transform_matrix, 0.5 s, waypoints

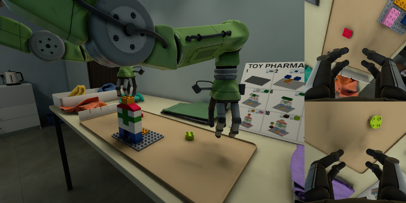R 550 -273 837, 0 0 -100, 75 66 0, 54, tips 18 -35 146, 18 35 146, -18 35 146, -18 -35 146. L 499 178 884, -4 5 -100, -89 -45 1, 32, tips 18 24 146, 18 -24 147, -18 -24 147, -18 24 146. Base. Camera 118 -455 1031, 63 74 -24, 75 -66 -3
right matrix: -0.659 0.752 0.000 0.550 0.752 0.659 -0.004 -0.273 -0.003 -0.002 -1.000 0.837; gripper: 0.054; thumb: 0.018 -0.035 0.146; index: 0.018 0.035 0.146; middle: -0.018 0.035 0.146; ring: -0.018 -0.035 0.146
left matrix: 0.454 -0.891 -0.036 0.499 -0.889 -0.455 0.045 0.178 -0.057 0.011 -0.998 0.884; gripper: 0.032; thumb: 0.018 0.024 0.146; index: 0.018 -0.024 0.147; middle: -0.018 -0.024 0.147; ring: -0.018 0.024 0.146
base: 0.000 0.000 0.000

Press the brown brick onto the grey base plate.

right matrix: -0.659 0.752 0.000 0.550 0.752 0.659 -0.004 -0.272 -0.003 -0.003 -1.000 0.837
left matrix: 0.641 -0.768 -0.006 0.577 -0.768 -0.641 0.005 0.292 -0.008 0.001 -1.000 0.819
